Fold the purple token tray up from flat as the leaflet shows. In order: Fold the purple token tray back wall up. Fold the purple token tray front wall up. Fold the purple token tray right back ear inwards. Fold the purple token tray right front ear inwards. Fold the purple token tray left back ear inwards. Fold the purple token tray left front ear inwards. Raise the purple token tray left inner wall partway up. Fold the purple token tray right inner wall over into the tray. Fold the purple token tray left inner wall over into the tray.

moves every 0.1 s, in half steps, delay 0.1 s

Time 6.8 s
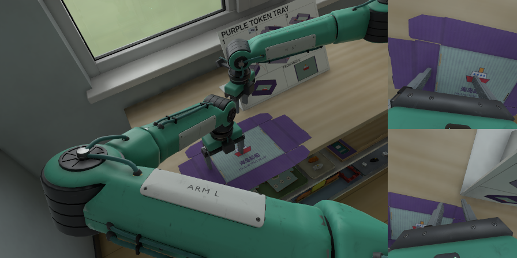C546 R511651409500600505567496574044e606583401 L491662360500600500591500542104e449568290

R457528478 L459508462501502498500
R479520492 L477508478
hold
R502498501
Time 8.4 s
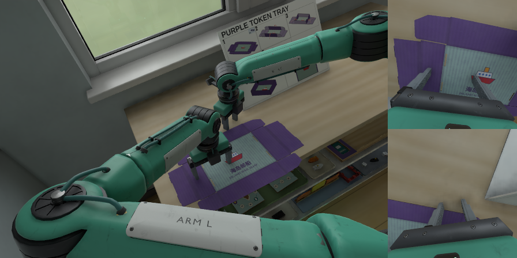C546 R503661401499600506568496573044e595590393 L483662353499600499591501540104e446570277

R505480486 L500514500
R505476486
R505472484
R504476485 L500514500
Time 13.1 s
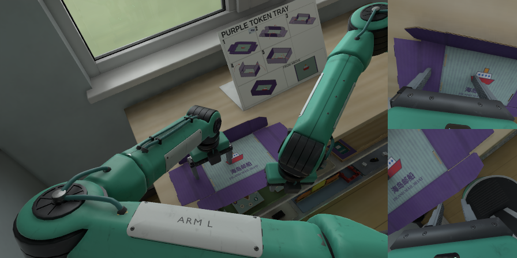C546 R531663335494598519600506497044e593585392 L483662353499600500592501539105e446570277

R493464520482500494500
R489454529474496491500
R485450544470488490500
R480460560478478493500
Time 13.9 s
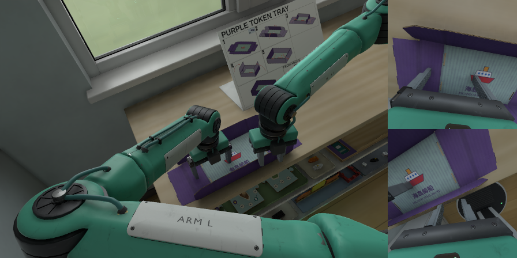C546 R526652352500600499598500518045e604583400 L483662354499600500591501541105e446570277

R485482581503484500500
R490472587502492501500
R498470593
R508474600500496500500
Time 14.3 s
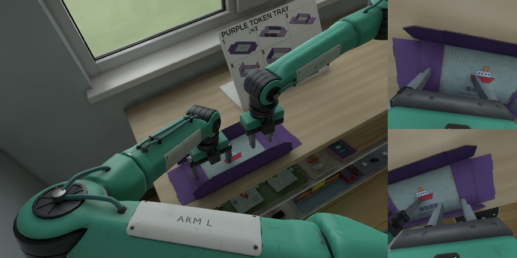C546 R523649369500600500595500532044e608582403 L483662354499600500591501541105e446570277

R514478602500494500500
R518482603
R521486603502496501500
R522496594502496501500
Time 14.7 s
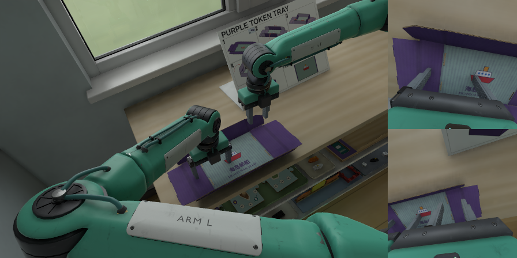C546 R525644393500600500594500535044e618580408 L483662354499600500591501541105e446570277

R522508581500494500500
R516512552
R509506524
hold
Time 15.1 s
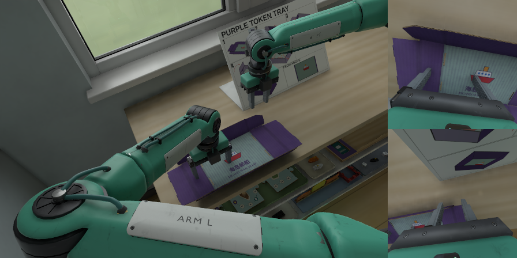C546 R529646407500600499593501538044e621581409 L483662354499600500591501541105e446570277

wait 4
R501500498
hold
hold
R501498498
hold
R500502500
R494524498500494500500
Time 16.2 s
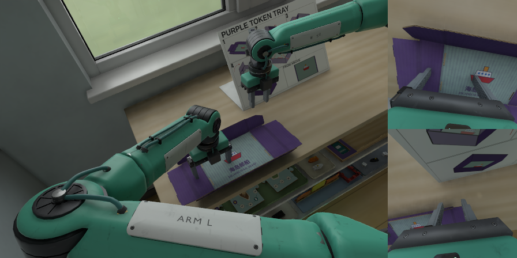C546 R529646408500600500593500537044e622581409 L483662354499600500591501541105e446570277

R490546490500490500500
R503542465
R521524441
R528508429
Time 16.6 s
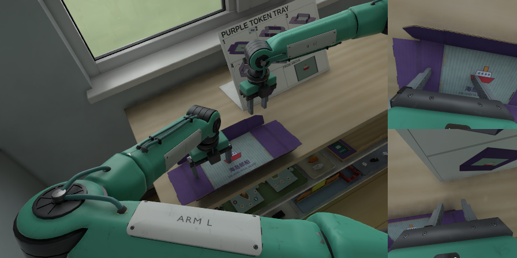C546 R528653405500600500591500542044e620584408 L483662354499600500591501541105e446570277

R522502427
R508500436
R493500442
R470498453
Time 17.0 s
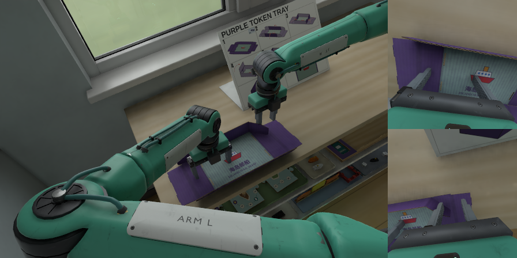C546 R532654389500600500591500541044e621585409 L483662354499600500591501541105e446570277

R461496459
R503488455e486488495
R554482448 Le504496515
R570476452
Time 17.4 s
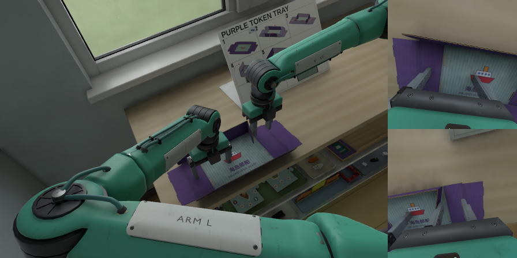C546 R528653381500600500591500541044e616584407 L483662354499600500591501541105e446570277

R557478460500500500500
R546478465
R544480461
R551482441
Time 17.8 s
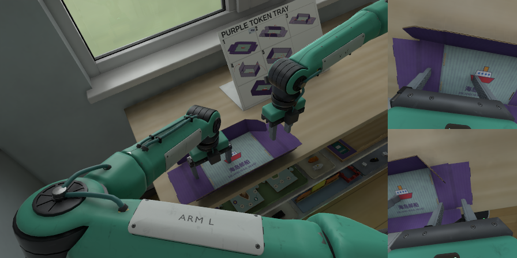C546 R540649372500600501591500542044e623580410 L483662354499600500591501541105e446570277

R553490422
R545512426
R528534449
R502538497
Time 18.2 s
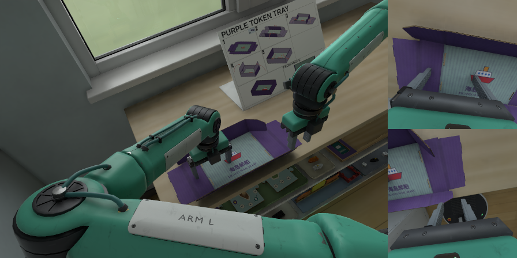C546 R549648358499600501591500542044e625579410 L483662354499600500591501541105e446570277

R479528542
R465514564
R460506560
R455500547
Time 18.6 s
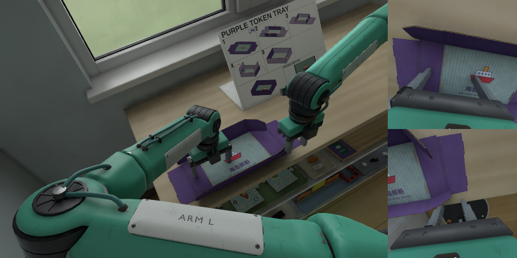C546 R545654365500600500591500542044e624583410 L483662354499600500591501541105e446570277

R452498531
R445498507
R441496496
R449482525
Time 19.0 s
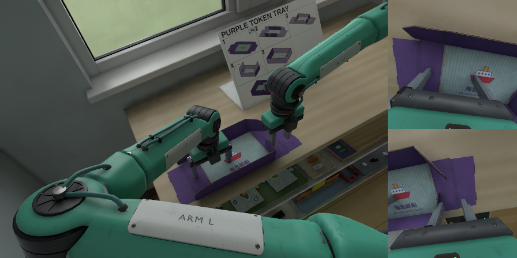C546 R535654369500600500591500542044e616584407 L483662354499600500591501541105e446570277

R460472557
R453484537
R441510486 L502510494
R444538461 L498492496498500503500
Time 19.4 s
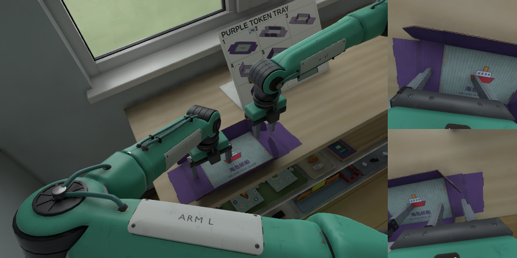C546 R526650377500600500591500541044e613583405 L483662354499600500591501541105e446570277

R462552467 L492466497
R483552482 L478434503499500502500
R498542493 L462416504
R504524498 L436426505500500500500e497482463
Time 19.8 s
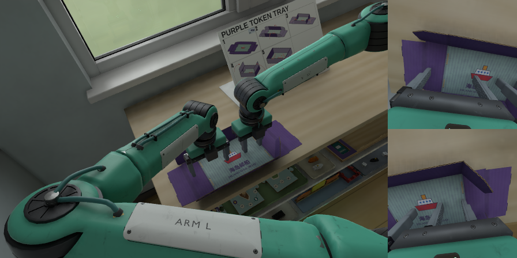C546 R517660370500600500591500542044e603589400 L480656354499600499591502541105e446568275

R503516500 L419450505501500498500e498490469
L411472506e498500476
L420482508501500498500e499504484
L452490504
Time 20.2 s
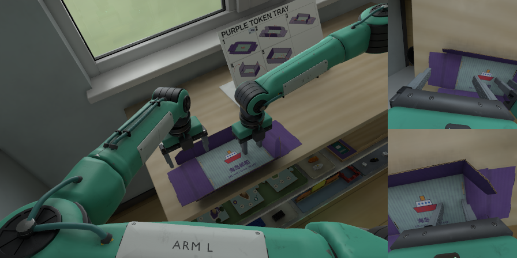C546 R517661370500600500591500542044e603589399 L462644355500600500591500541105e446566266

hold
L500498500
hold
hold
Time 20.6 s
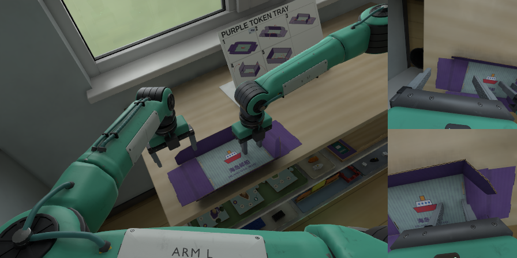C546 R517661370500600500591500542044e603589399 L458643355500600500591500541105e446566266

hold
L503500502
hold
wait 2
L480510537500500500460
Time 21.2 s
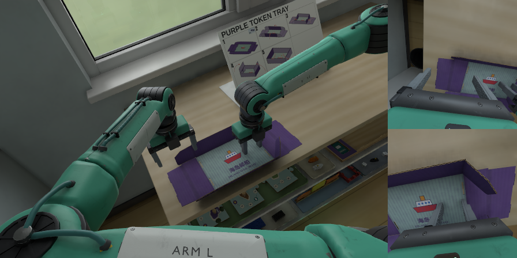C546 R517661370500600500591500542044e603589399 L458643355500600500591500541105e446566266

L461524573500500500460
L462544579500500500460
L474552555499500502472e509514569
L499542504e501512518
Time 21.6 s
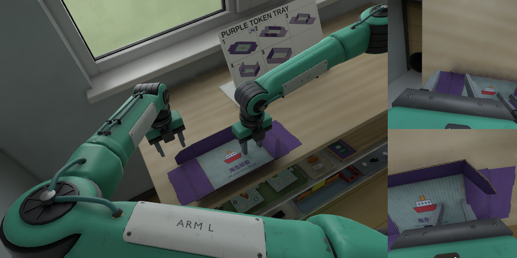C546 R517661370500600500591500542044e603589399 L452648366500600500591500541053e447567278

L522526457e494506468
L536512432e490506443
L542502437e492504447
L547500453e496500465
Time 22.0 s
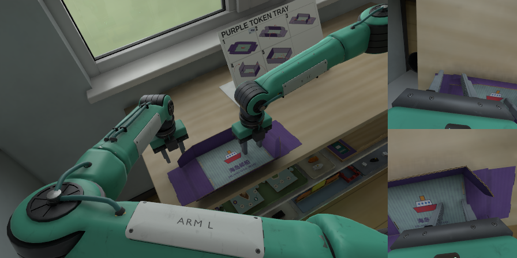C546 R517661370500600500591500542044e603589399 L455655361500600500591500541044e446569275

L550500470e499498484
L558498493e501496508
L562498516e503494532
L561500542e510492564
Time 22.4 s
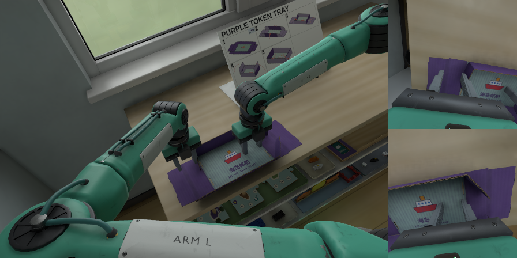C546 R517661370500600500591500542044e603589399 L467655355500600500591500541044e446568272

L549494554e512490568
L532470524e507486530
L515446476e497486470
L501444441e491490431
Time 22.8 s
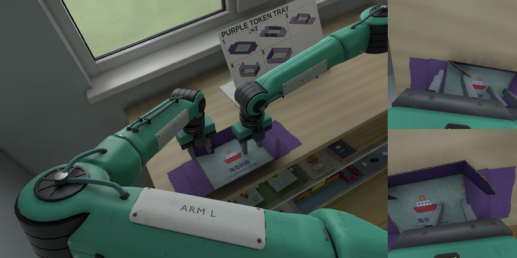C546 R517661370500600500591500542044e603589399 L475653363499600499591501541044e447566280

L496460425e490498416
L496478415e492508407
L496488408e495520402
L499496404e499528397
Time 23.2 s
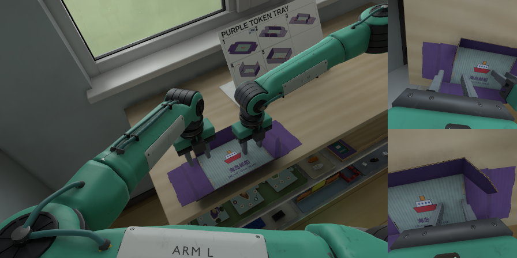C546 R517661370500600500591500542044e603589399 L475643346500600500591500541044e445567258

L498504406e505532402
L499514407e509548400
L499526414e515552406
Re498502499 L500538430
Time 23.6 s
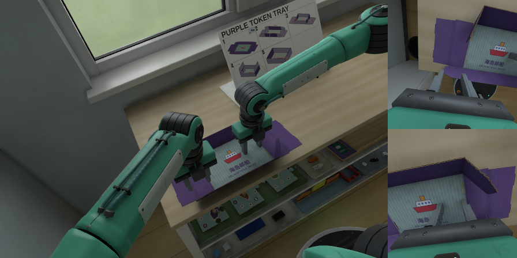C546 R517661370500600500591500542044e603589399 L475645329500600500591500541044e447573242

L498542459
L488538506
L479528549
L476514572
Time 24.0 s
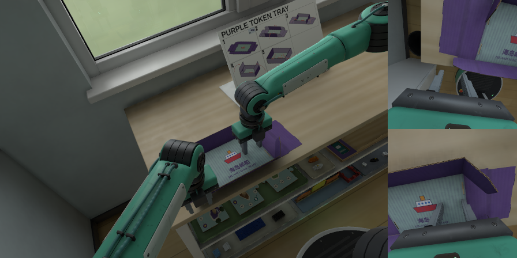C546 R517661370500600501591500542044e603588399 L473653320500600500591500541044e448578233

L484504572
L497500565
L511498556
L533498547
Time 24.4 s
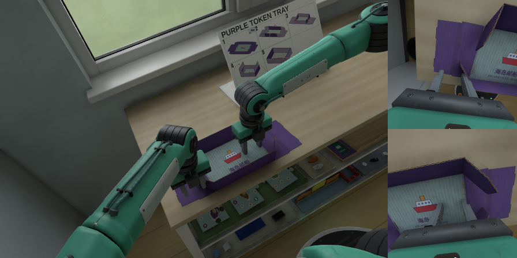C546 R517661370500600500591500542044e603588399 L470655334500600499591500541044e445574249

L554498535
L571498515
L574494500e501488536
L540470507e502482521
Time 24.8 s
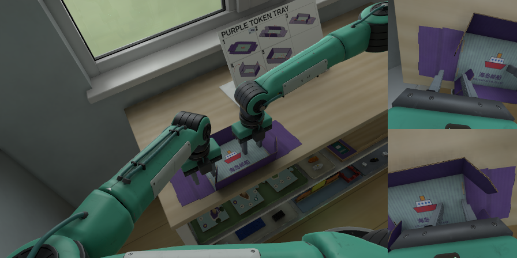C546 R517661370500600500591500542044e603588399 L479655342500600499591501541044e445572261

L492446521e502480507
L450444520500506500500e503486490
L427460508499512502500
L411482496499514502500
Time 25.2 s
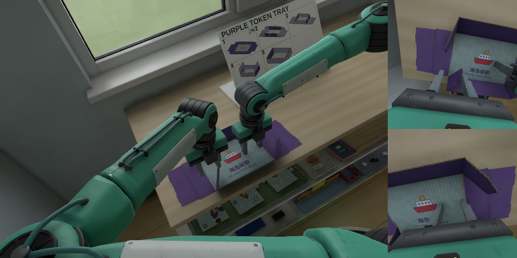C546 R517661370500600500591500542044e603588399 L480646344499600500592501540044e445568262

L402498487499516502500
L400512481498516503500
L404522479499514504500e501512468
L409534478499514504500e501510478
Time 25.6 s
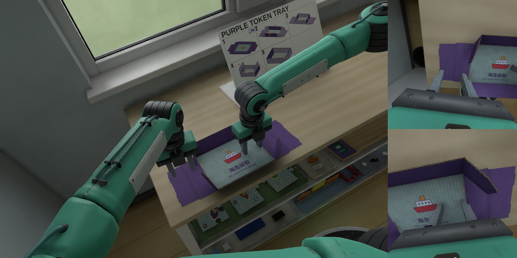C546 R517661370500600500591500542044e603588399 L458646341498600498596502528044e445572252

L417542478499516504500
L437552481499516504500
L461556489498514503500
L487552498
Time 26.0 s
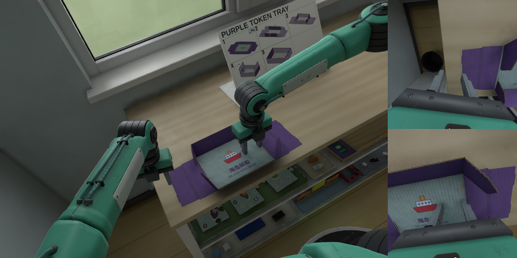C546 R517661370500600500591500542044e603588399 L443654337496600498598504519044e445574249

L503540502
L508520503502500501500
L504506501
hold
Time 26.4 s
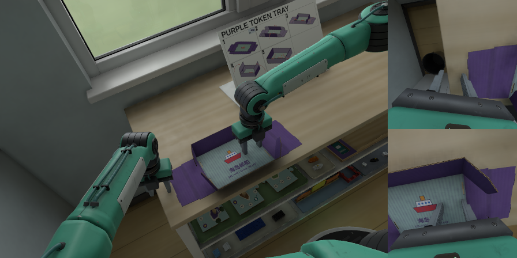C546 R517661370500600500591500542044e603588399 L442662337495600498599505515043e445576251

hold
L513504502
L522502507
L524496508
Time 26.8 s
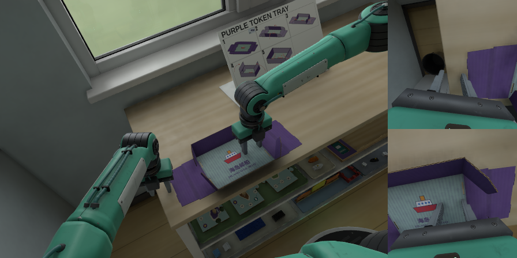C546 R517661370500600500591500542044e603588399 L442662337495600498599505515042e445576251

L518486506
L514476505
L517468508
L524462511e501484506
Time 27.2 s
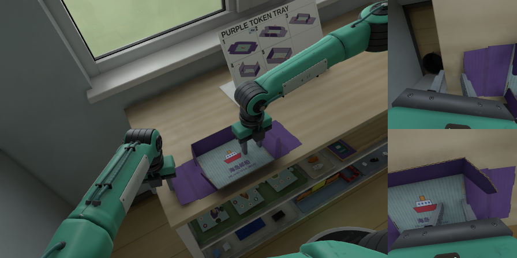C546 R517661370500600500591500542044e603588399 L444659338494600498599506515042e445575252

L524468511
L500508500
L477552488502500494500
L488550493503500492500
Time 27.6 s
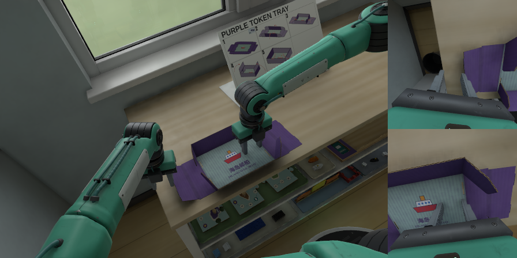C546 R517661370500600500591500541044e603588399 L444659338496600498599505515044e445575251

L514514505503500492500
L527482510508496483500
L533470512513492472500
L542464514513488465500
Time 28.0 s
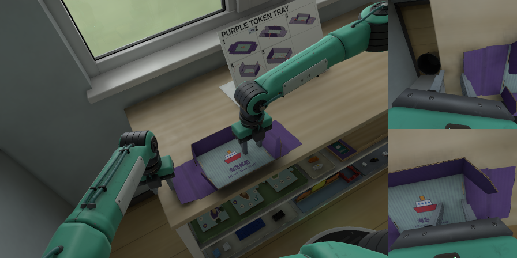C546 R517661370500600500591500541044e603588399 L445660338504600502598496517041e445576251

L549464514513484465500
L547470510507478470500
R502500501 L491502498497504508500
hold
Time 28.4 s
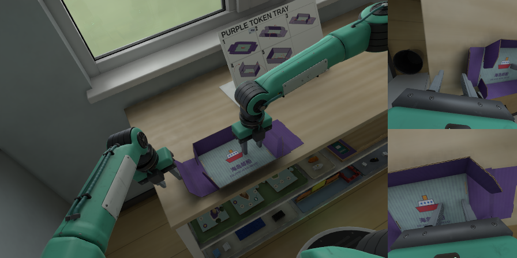C546 R517661370500600500591500541044e603588399 L453653341523597510593475527044e446577246

L487508498
R503500500
hold
hold
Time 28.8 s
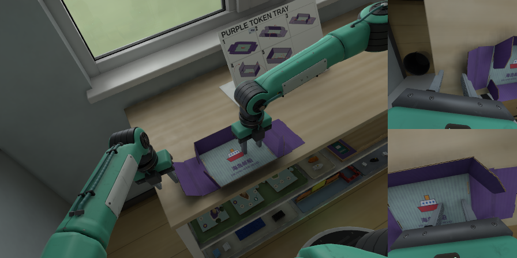C546 R517661371500600500591500542044e603588400 L449656340516599507596483521044e445577247

R503506500 L503498500
R503512500 L506498502501500498500
R503514500 L521494508503498492500
L536488515505492486500
L542480514503484482500
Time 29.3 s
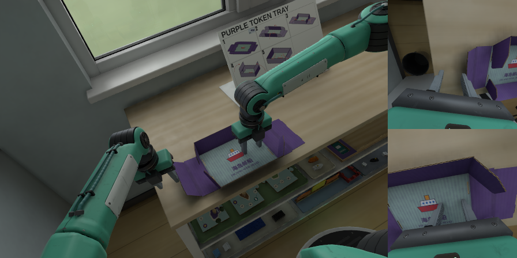C546 R517661371500600500591500542044e603588399 L451655341518598508596481522043e445577247

L537474507499478484500
L532468507495478496500
L532462507491480508500
L538460513488488519500e497474530
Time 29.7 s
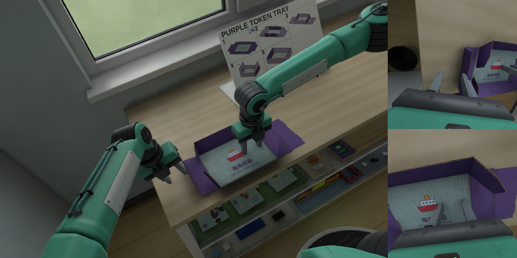C546 R517661371500600500591500542044e603588399 L458650343525596511590473534044e446576247

L541466515488496523500e497470545
L544472518487500528500e499464559
L547480520487500528500e500466567
L552488521491500518500e501476563
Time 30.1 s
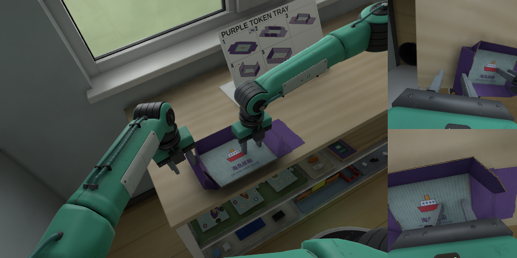C546 R517661371500600500591500542044e603588399 L466643346508600504591491541044e445571255

L552494521
L547504517
L536504515
L500490500
